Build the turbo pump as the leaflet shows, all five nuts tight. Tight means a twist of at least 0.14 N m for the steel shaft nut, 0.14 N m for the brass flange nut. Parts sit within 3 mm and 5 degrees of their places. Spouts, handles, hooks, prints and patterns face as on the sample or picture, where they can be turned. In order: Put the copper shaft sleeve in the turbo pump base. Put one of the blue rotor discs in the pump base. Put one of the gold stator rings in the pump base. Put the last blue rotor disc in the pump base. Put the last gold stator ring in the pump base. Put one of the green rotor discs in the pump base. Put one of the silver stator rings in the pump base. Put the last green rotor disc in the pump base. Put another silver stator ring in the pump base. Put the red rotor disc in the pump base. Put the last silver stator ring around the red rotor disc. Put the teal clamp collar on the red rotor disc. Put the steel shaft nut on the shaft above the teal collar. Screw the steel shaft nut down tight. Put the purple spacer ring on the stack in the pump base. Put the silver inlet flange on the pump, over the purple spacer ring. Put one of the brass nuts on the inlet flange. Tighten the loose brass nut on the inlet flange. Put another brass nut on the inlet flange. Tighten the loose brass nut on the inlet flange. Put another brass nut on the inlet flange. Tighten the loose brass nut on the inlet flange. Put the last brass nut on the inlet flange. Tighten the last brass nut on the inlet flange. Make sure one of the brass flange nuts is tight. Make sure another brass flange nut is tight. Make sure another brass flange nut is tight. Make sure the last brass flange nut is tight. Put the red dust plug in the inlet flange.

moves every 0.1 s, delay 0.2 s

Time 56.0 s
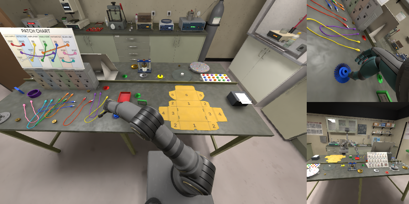C550 R429653362498600505455495589037t513514605i518564606m503564605e497571293 E500550

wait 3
R501508500
R502517500
R502525500
R502526501
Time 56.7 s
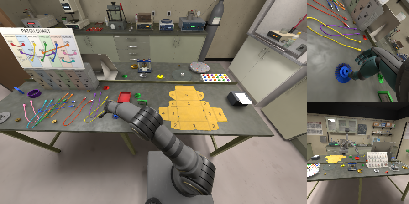C550 R428654362498600505455494589037t513514605i518564606m503564605e497572293 E500550

R501523500500500501500
R501517500
R501510500
hold
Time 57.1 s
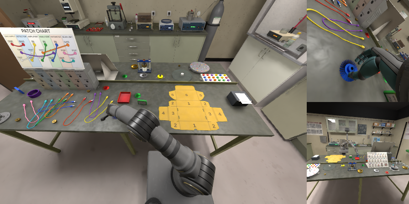C550 R429663362498600505455495589037t513514605i518564606m503564605e494576293 E500550

hold
Rt500501499
hold
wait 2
Rt500503500i500496500m500497500
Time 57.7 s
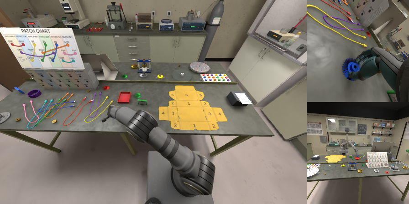C550 R429666362497600505455494589036t513515604i518564606m503564605e493577293 E500550

Rt500509500i500494500m500495500
Rt500509500i500494500m500495500
Rt500504500i500494500m500495500
Rt500503500i500495500m500495500
Rt500499500i500498500m500499500
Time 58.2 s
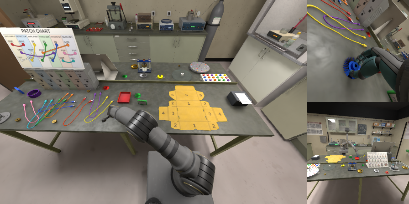C550 R429666362497600505455494589025t513522604i518559606m503560605e493577293 E500550

Rt500505499i500496499m500499499
Rt500509498i500494498m500499499
Rt500505499i500497499m500499500
Rt501505499i500496499m500499500
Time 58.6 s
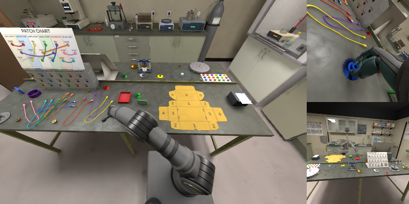C550 R429666362497600505455494589020t513523604i518555606m503556605e493577293 E500550

Ri500495499
Rt501506499m500498500
Rt501507498i499494498
hold
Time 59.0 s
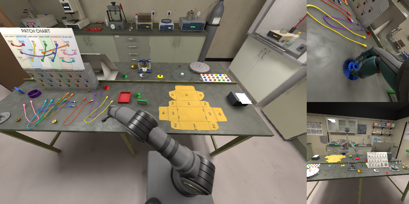C550 R429666362497600505455494589018t513524604i518555605m504556605e493577293 E500550

Rt501508498i499494498m500498499
R501491501
R502478501
R513466502500501500500i500493498
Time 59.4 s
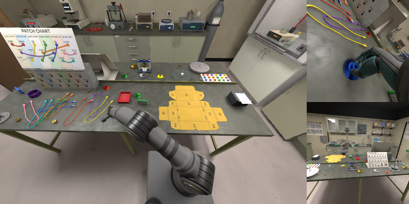C550 R429666362497600505455494589017t513525604i517554605m503555605e493577293 E500550

R530460503499502500500t502509498
R548462505500504500500
R560467505500505500500m500498499
R565472506500505500500t501510497i499492498m500497499
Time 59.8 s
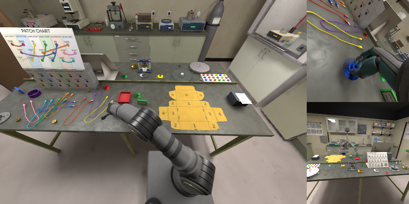C550 R432657362497600505455494589017t513525604i518554605m503555605e497571292 E500550

R567475506499505500500
R569478508499505499500
R570481509499505499500
R569486513500505499500
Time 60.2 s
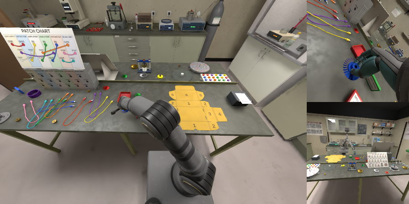C550 R452647364497600505460494592017t513525604i517554605m503554605e509559289 E500550

R568490517500505500500t501508498i500494498m500498499
R568491518500505500500t501507499i500494499
R569488516500505500500i500495499
R570485511500505500500m500499500
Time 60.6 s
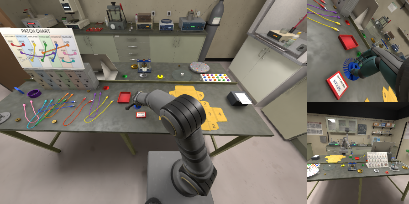C550 R474642368498600505465494594017t513525604i517554605m503554605e521552287 E500550

R569483508500505500500
R570482506500505499500t501506498
R570481505499505499500t501505499i500496499
R571481505499506500500t501504499i500497499
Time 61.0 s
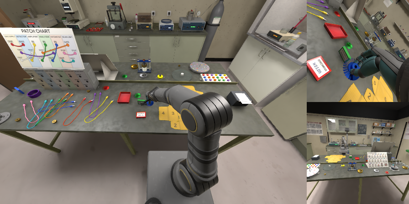C550 R497638372498600505471494595017t513525605i518554606m503555605e533548286 E500550

R571481504499505500500
R571482505500505500500t501505499
R570482504500505500500i500496499
R570481505500505500500t501507498
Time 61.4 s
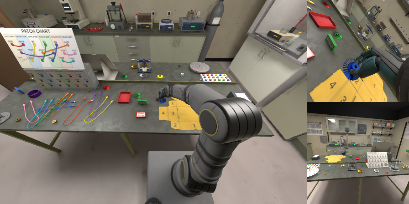C550 R519632374498600505477495597018t513524605i518554606m503555605e542546281 E500550

R570481504500505500500i499495499
R570481504500505499500t501508498i499494498
R570482504500505499500t501509498i499493498m501497499
R570482504500505499500t501510497i500492498
